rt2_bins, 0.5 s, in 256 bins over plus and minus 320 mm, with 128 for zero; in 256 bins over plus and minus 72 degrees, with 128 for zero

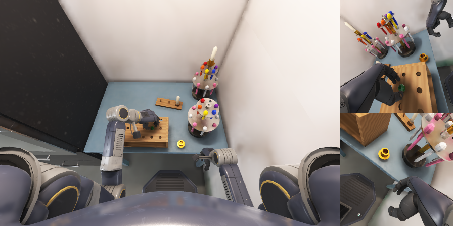R 213 -190 63, -42 1 -91, 91 0 -42, 41, tips 15 19 124, 24 75 126, 7 74 125, -10 40 66, -22 39 60. L 397 100 151, 0 -1 -100, -51 86 -1, 26, tips 15 -26 125, 23 -67 125, 6 -67 125, -10 -41 65, -21 -39 59. Base. Head 0 59. Camera 99 0 786, 52 0 -86, 0 -100 0

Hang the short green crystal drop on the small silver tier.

0 128 128 128 128 128 128 147 128 128 128 128 128 128 128 128 128 128 128 128 128 128 128 128 128 122 128 128 129 184 128 128 128 128 128 128 128 128 128 128 128 128 128 128 128 128 128 128 128 128
